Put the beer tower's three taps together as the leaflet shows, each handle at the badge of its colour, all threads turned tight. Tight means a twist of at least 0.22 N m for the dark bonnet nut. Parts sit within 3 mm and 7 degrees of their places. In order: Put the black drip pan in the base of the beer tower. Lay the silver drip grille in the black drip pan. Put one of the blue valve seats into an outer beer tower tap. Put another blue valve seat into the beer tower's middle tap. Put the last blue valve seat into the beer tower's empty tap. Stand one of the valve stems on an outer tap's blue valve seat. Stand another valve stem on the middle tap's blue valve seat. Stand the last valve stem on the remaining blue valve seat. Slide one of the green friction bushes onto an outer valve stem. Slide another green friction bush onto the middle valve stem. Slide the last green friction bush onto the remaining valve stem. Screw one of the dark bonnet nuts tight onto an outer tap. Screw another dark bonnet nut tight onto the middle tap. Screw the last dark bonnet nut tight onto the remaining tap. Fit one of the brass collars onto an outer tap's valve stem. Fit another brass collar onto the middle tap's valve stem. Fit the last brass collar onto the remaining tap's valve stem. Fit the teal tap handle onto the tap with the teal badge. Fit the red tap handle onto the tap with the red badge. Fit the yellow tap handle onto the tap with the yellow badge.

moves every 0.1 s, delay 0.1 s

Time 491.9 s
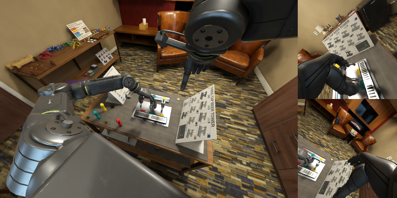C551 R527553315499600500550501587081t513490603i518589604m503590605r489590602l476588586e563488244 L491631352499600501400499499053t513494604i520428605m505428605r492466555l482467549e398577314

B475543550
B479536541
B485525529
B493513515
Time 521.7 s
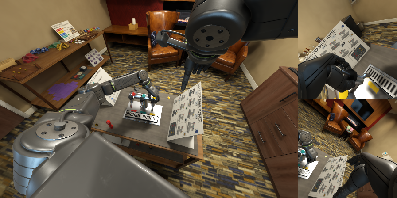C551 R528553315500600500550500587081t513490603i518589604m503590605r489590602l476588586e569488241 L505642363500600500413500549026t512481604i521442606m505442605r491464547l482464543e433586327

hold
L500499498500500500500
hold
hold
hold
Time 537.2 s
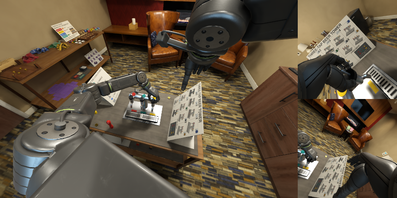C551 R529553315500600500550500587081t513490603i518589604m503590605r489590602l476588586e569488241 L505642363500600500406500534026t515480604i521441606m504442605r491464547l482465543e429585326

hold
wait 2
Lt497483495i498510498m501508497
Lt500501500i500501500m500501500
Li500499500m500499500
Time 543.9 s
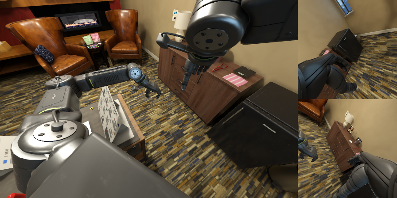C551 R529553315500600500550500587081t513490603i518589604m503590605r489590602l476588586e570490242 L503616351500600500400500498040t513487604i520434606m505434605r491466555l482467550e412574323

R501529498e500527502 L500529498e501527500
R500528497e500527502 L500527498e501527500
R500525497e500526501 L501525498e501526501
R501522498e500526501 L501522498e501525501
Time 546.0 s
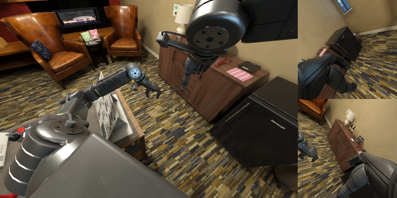C551 R529553315500600500550500587081t513490603i518589604m503590605r489590602l476588586e570488242 L503616351501600500400501499040t513487604i520434606m505434605r491466555l482467550e418592317

hold
L494498510501498500500e497493503
L486496523502495500500
L474492538504490501500
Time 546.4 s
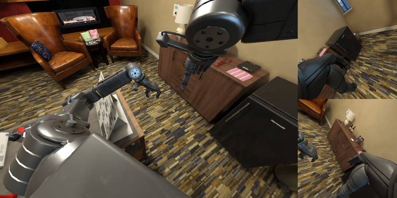C551 R529553315500600500550500587081t513490603i518589604m503590605r489590602l476588586e569488242 L502616353501600500400501497040t513487604i520434606m505434605r491466555l482467550e417590318

L464488547505487501500
L456483552507484501500
L452480551508483500500
L449478549508481500500
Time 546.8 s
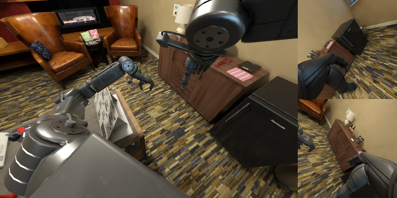C551 R529553315500600500550500587081t513490603i518589604m503590605r489590602l476588586e570488242 L489611370499600506402501481040t513487604i520434606m505434605r491466555l482467550e411584317

L447478546508480499500
L445478544508478499500
L442478542508477499500
L440479539508477498500
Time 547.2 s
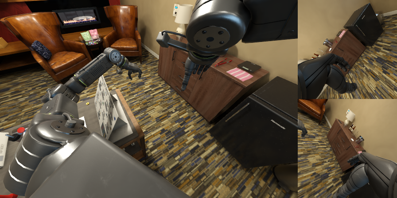C551 R529553315500600500550500587081t513490603i518589604m503590605r489590602l476588586e570488242 L469604388498599515410505457040t513487604i520434606m505434605r491466555l482467550e405578315

L438480537507477497500
L435483533506476497500
L433486530505475496500
L431490526505475496500
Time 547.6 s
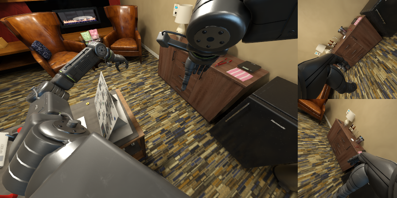C551 R529553315500600500550500587081t513490603i518589604m503590605r489590602l476588586e570488242 L447597402497598521426512433040t513487604i520434606m505434605r491466555l482467550e399572312

L429495522504475495500
L427501516502475495500
L426508510500475495500
L428518502499475495500e487484488
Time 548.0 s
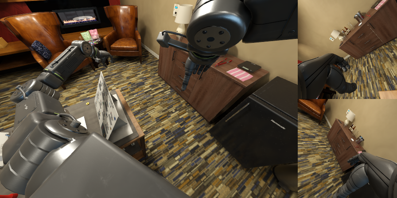C551 R529553315500600500550500587081t513490603i518589604m503590605r489590602l476588586e570488242 L421596410497597523451519415040t513487604i520434606m505434605r491466555l482467550e395567308

L430526494498475495500e487487487
L435534486497475495500e488494486
L441540480496476496500e491509485
L447547474495477496500e492517482
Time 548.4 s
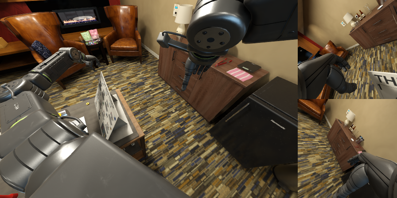C551 R529553315500600500550500587081t513490603i518589604m503590605r489590602l476588586e570489242 L397607409497598519480518404040t513487604i520434606m505434605r491466555l482467550e391566303

L452551470494477496500e494522482
L458555466493478497500
L463557463493479497500
L469558461493480498500
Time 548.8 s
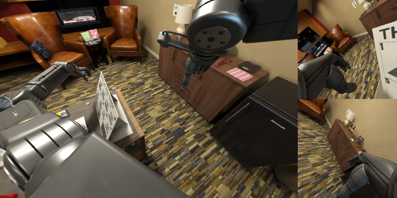C551 R529553315500600500550500587081t513490603i518589604m503590605r489590602l476588586e570489242 L380625399498599511508511401040t513487604i520434606m505434605r491466555l482467550e389574296

L472559460493482498500
L476558460494483499500
L480556463495486499500
L487548472496490500500
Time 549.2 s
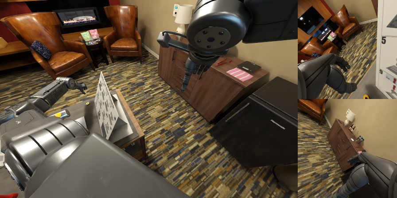C551 R529553315500600500550500587081t513490603i518589604m503590605r489590602l476588586e570489242 L369647385500600503531503405040t513487604i520434606m505434605r491466555l482467550e389582290

L493537483
L498522492499498500500
hold
hold
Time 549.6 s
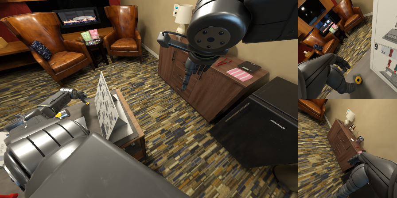C551 R529553315500600500550500587081t513490603i518589604m503590605r489590602l476588586e570489242 L367659380500600500537500407040t513487604i520434606m505434605r491466555l482467550e391588290

hold
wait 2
L501498499
hold
L501497499
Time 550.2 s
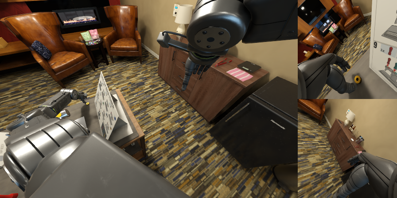C551 R529553315500600500550500587081t513490603i518589604m503590605r489590602l476588586e570489242 L367660380500600500537500407040t513487604i520434606m505434605r491466555l482467550e391587290

hold
hold
hold
L501508498
L501516497
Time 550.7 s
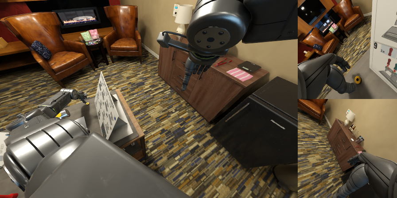C551 R529553315500600500550500587081t513490603i518589604m503590605r489590602l476588586e570489242 L367659380500600500537500407040t513487604i520434606m505434605r491466555l482467550e392588291

L501521497500499500500
L501520498
L501517498
L501514498
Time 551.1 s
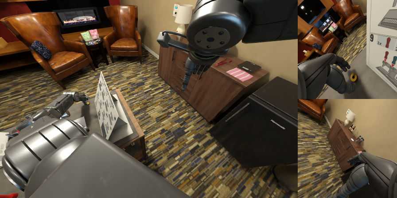C551 R529553315500600500550500587081t513490603i518589604m503590605r489590602l476588586e570489242 L367667380500600500538500407040t513487604i520434606m505434605r491466555l482467550e396592293

L500508498
hold
hold
hold
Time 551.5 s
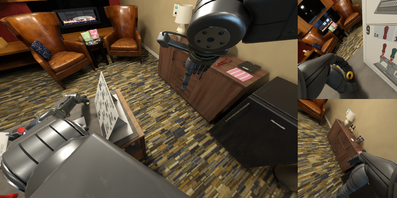C551 R529553315500600500550500587081t513490603i518589604m503590605r489590602l476588586e570489242 L366670380500600500538500407040t513487604i520434606m505434605r491466555l482467550e397594294

hold
hold
L501500498i500501499
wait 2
Lt500495500i500504500m500505500
hold
Li500504501
Lt500496500i500504500m500505500
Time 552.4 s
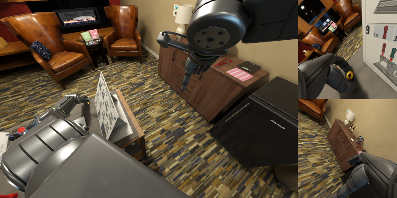C551 R529553315500600500550500587081t513490603i518589604m503590605r489590602l476588586e570489242 L366670380500600500538500407034t513484604i520439605m505437605r491466555l482467550e397594294

Li500504500m500505500
Lt500496500i500505500m500505500
Lt500495500i500504500m500505500
Li500505500m500505500
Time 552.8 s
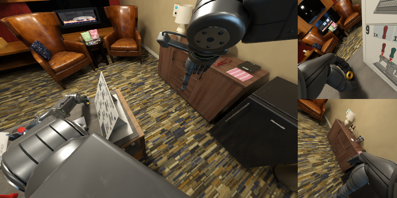C551 R529553315500600500550500587081t513490603i518589604m503590605r489590602l476588586e570489242 L366670380500600500538500407027t513482605i520443605m505442605r491466555l482467550e397594294

Lt500494500i500505500m500505500
Lt500493500i500505500m500505500
Li500505500m500505500
Lt500491499i500505500m500505500
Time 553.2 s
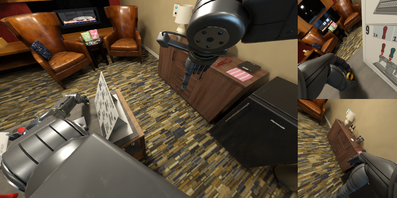C550 R529553315500600500550500587081t513490603i518589604m503590605r489590602l476588586e570489243 L366670380500600500538500407020t513481605i520449605m505449605r491466555l482467550e397594294

Lt500490499i500506500m500505500
Lt500493498i500501499m500501499
Lt501488497i499503498m500503498r500500499l500500499
Lt501485496i499504498m500504497r500500497l501500498
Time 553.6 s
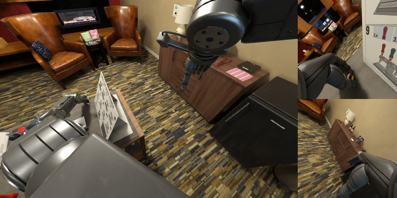C551 R529553315500600500550500587081t513490603i518589604m503590605r489590602l476588586e570489243 L366670380500600500538500407017t513480605i520452606m505451606r491466555l482467550e397594294

L500493499m500504498
L500479499l501500498
L499460499t501488497m500505498r500500498l500500498
L500442498i498506498r500500498l500500498
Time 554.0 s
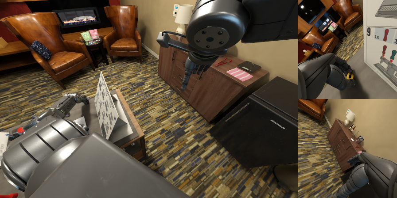C551 R529553315500600499550501587081t513490603i518589604m503590605r489590602l476588586e570489242 L366666379500600500538500407015t513478605i521451606m505450605r492466553l483467547e393590291

L501430498
L503423499r500500498l500499498
L503422500
L502424500
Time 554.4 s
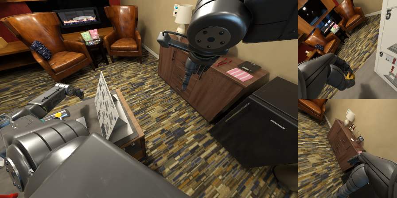C551 R529553315500600500550500587081t513490603i518589604m503590605r489590602l476588586e570489242 L366642379500600500538501408015t513478605i520451606m506450605r492466550l482467545e385577285

L501432499r500499498l500499498
L501445499e498496498
L500463498e500500501
L500481498
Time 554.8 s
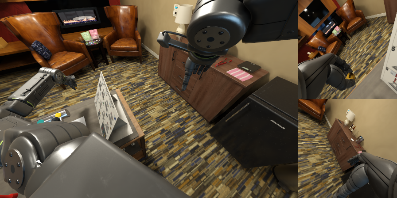C551 R529553315500600500550500587081t513490603i518589604m503590605r489590602l476588586e570489242 L367619380500600500538500407015t513478605i520451606m506450605r492465548l482465543e383575283

Lr500499499
hold
hold
R501497498 L501496498
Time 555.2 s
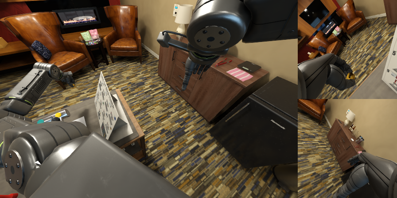C551 R529553315500600500550500587081t513490603i518589604m503590605r489590602l476588586e570489242 L367616379500600500538500407015t513478605i520451606m506450605r492465547l482465543e383575283

R501491498e499492502 L501490498e500491501
R501482498e499483502 L501481498e500482502
R500474498e499476501 L500473498e500475502
R500470498e499475500 L500469498e500474502
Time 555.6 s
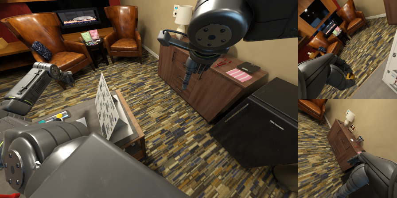C551 R529552315500600500550500587081t513490603i518589604m503590605r489590602l476588586e571489242 L367616379500600500538500407015t513478605i520451606m506450605r492465547l482465543e383575283

R500471498e499475500 L500470498e500475502
R501474498e499476501 L501473499e500475502
R501476498e499476502 L501476499e500475502
R501477499e499476502 L501477499e500475501
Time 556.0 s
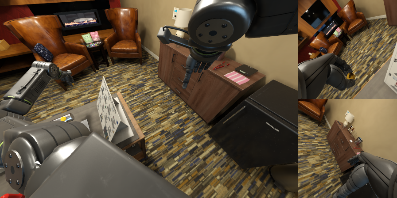C551 R529551315500600500550500587081t513490603i518589604m503590605r489590602l476588586e571488242 L367615380500600500538500407015t513478605i520451606m506450605r492465547l482465543e383575283

R501482498e498476503 L501481498e500476501
R500490498
R500496498 L500495498
hold
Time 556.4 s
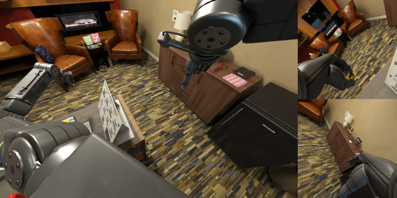C551 R529553315500600500550500587081t513490603i518589604m503590605r489590602l476588586e570489242 L367617379500600500538500407015t513478605i520451606m506450605r492465547l482465543e383575283

hold
hold
L501498498
hold
B496503506
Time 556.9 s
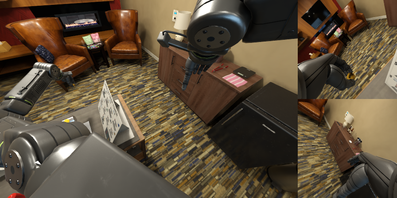C551 R529553315500600500550500587081t513490603i518589604m503590605r489590602l476588586e570489242 L367616379500600500538500407015t513478605i520451606m506450605r492465547l482465543e383575283

B489508516
B481513527
B474518538
B467523549
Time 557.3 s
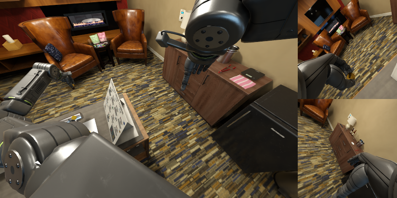C551 R528553314500600499550501587081t513490603i518589604m503590605r489590602l476588586e568488241 L365616379499600500538500407015t513478605i520451606m506450605r492465547l482465543e381575281

B461527557
B456530564
B451532570
B448534575
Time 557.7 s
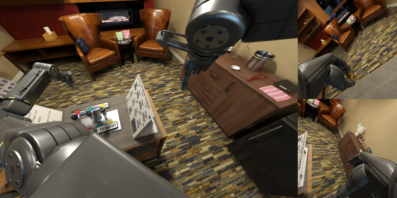C551 R529553315500600499550501587081t513490603i518589604m503590605r489590602l476588586e570488241 L366616379500600500538500407015t513478605i520451606m506450605r492465547l482465543e383575281

B446535578
B446535578
B447534577
B449533574
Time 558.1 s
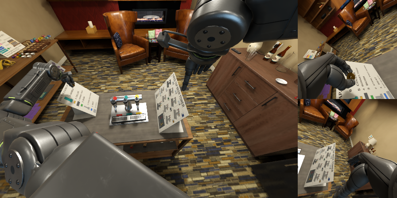C551 R529553315500600500550500587081t513490603i518589604m503590605r489590602l476588586e571488241 L367616379500600500538500407015t513478605i520451606m506450605r492465547l482465543e384575282

Lt502489498m499506497r500499500 B452532569
B456529563
B462525556
B468522547
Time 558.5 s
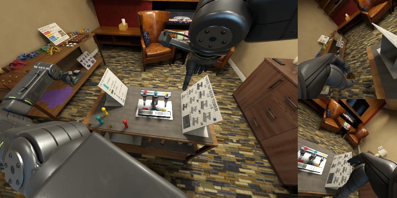C551 R530553315500600500550500587081t513490603i518589604m503590605r489590602l476588586e572489242 L368616379500600500538500407015t514478605i520451606m505451605r492464547l482465543e385575283

B475518537
B483512526
B491506514
hold
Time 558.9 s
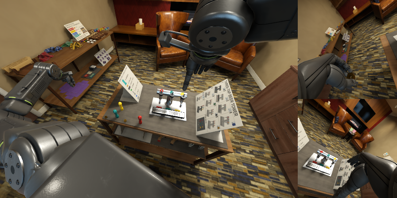C550 R530553315500600500550500587081t513490603i518589604m503590605r489590602l476588586e573489242 L368616380500600500538500407015t514478605i520451606m505451605r492464547l482465543e385575283

hold
Lt500489497m500505498
hold
hold
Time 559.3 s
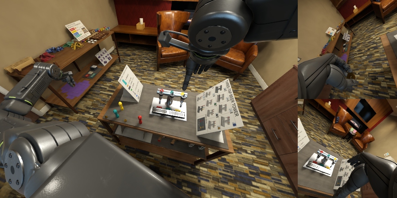C551 R529553315500600499550501587081t513490603i518589604m503590605r489590602l476588586e569489242 L366616379500600500538500407015t513478605i520451606m505451605r492464547l482465543e382575282

hold
hold
hold
hold
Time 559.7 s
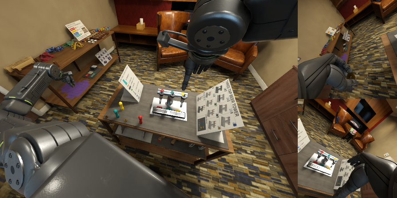C551 R529553315500600500550500587081t513490603i518589604m503590605r489590602l476588586e571489242 L367616380500600500538500407015t513478605i520451606m505451605r492464547l482465543e384575283

L511506502501502500500
L521514505503504500500
L536523509505508501500
L548526511507510501500
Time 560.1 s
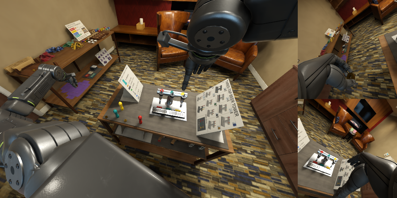C551 R529553315500600500550500587081t513490603i518589604m503590605r489590602l476588586e570489242 L373621382499600503534503406015t513478605i520451606m505451605r492464547l482465543e384576283

L560525511509513501500
L567522509510515502500t499489498
L571517506510516502500e504508503
L572513504510517502500e505508505
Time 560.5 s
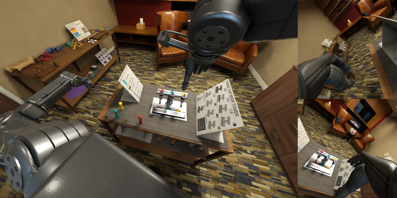C551 R529553315500600500550500587081t513490603i518589604m503590605r489590602l476588586e570489242 L395629386498599514517514402015t512478605i520451606m505451605r492464547l482465543e385580283

L572509502509518503500e506508508
L572506501508519504500e508510511
L573503499506520504500
L574501499505520504500t502488497
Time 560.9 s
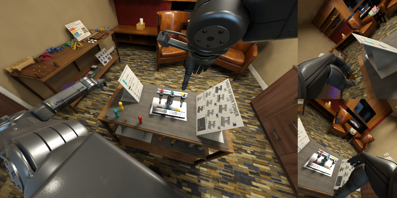C551 R529553315500600500550500587081t513490603i518589604m503590605r489590602l476588586e570489242 L421632387497597524494524403015t511479605i520451605m505451605r492464547l482465543e388584287

L574498498504520504500
L573496497502520505500
L573494496500520505500
L572493496498520504500
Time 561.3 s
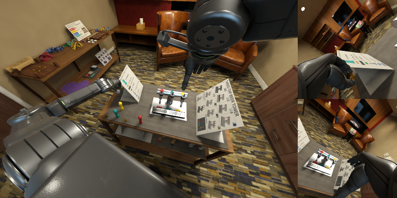C551 R529553315500600500550500587081t513490603i518589604m503590605r489590602l476588586e570488242 L447632387497596527469525408015t512478605i520451605m505451605r492464547l482465543e393586296

L572491496495520504500
L572490496494520503500
L573489496492520503500
L573489495491519502500
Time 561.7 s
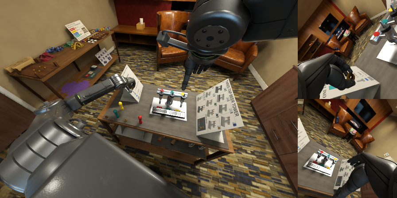C551 R529553315500600500550500587081t513490603i518589604m503590605r489590602l476588586e570488242 L473630386498598521447517417015t512478605i520451605m505451605r492464547l482465543e405591307

L573488495491518502500
L573487494491518501500
L573488494491517501500
L571489494491515500500
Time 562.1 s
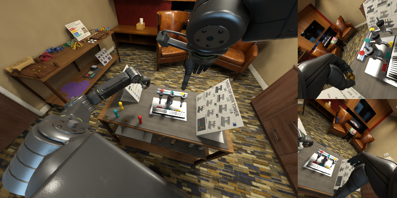C551 R529553315500600500550500587081t513490603i518589604m503590605r489590602l476588586e570488242 L499626384499600509430506429015t512478605i520451605m505451605r492464547l482465543e424595318

L566492495492513500500
L558496496493510499500
L540505497496507499500m500504499
L521512498
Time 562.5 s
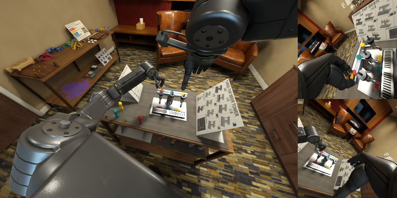C551 R529553315500600500550500587081t513490603i518589604m503590605r489590602l476588586e569488242 L520625382499600500421500439015t512478605i520451605m505450605r492464547l482465543e443595324

L506511498
L501506498
R499499498
hold
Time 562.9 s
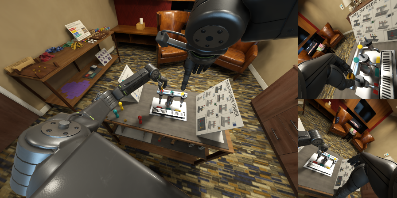C551 R529553315500600500550500587081t513490603i518589604m503590605r489590602l476588586e569488242 L522628382500600500420500440015t512478605i520451606m505450606r492464547l482465543e445596324

hold
hold
L500499499
L500500499
L500502499
